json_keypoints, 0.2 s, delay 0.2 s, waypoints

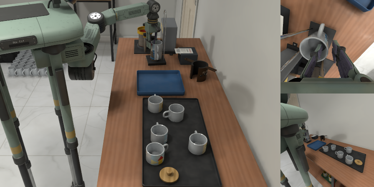R 764 305 929, 0 0 -100, -100 -1 0, 30. Base. Camera -27 -1161 1674, 36 74 -56, 90 -43 1
{"arm": {"points": [763.9, 305.2, 1048.8, 788.9, 305.6, 928.8, 739.0, 305.1, 928.8]}, "base": [0.0, 0.0, 0.000]}

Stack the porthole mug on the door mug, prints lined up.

{"arm": {"points": [763.8, 305.5, 1078.8, 788.9, 305.7, 958.9, 738.9, 305.0, 958.8]}, "base": [-0.3, 0.1, 0.000]}
